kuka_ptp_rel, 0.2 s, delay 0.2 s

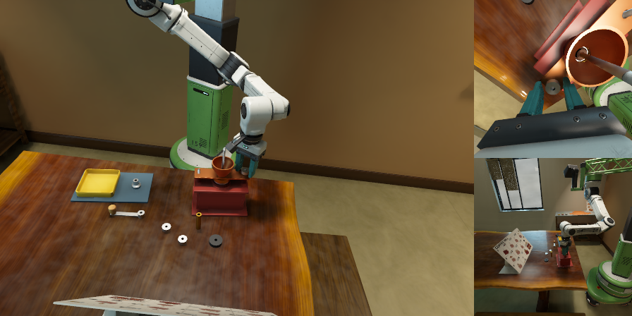R joints -133 53 83 91 -53 -96 -130, 404 459 154, 0 0 -100, -5 -100 0, 40. Torso joints 545. Base. Camera 1128 752 800, -72 -33 -61, -49 87 11

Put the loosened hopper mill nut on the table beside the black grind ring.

PTP_REL {A1 0.12, A2 3.32, A3 3.54, A4 -0.12, A5 -3.25, A6 3.10, A7 21.42}
SET_torso({t1 -1.0})
